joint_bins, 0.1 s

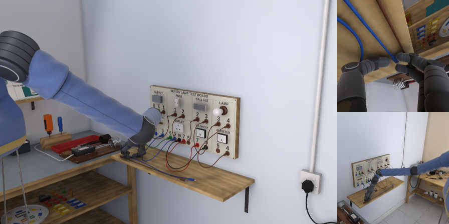R joints 46 31 -46 63 -62 -15 -29, 955 -218 830, 28 47 -84, -58 78 24, 13, tips 0 -18 158, 15 18 160, -15 17 160. Torso joints 887. Base. Camera -831 -1059 1577, 92 31 -24, 32 -95 -1

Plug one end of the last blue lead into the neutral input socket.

128 128 128 128 128 128 128 13 128 131 128 128 125 128 128 124 127 128 128 128 128
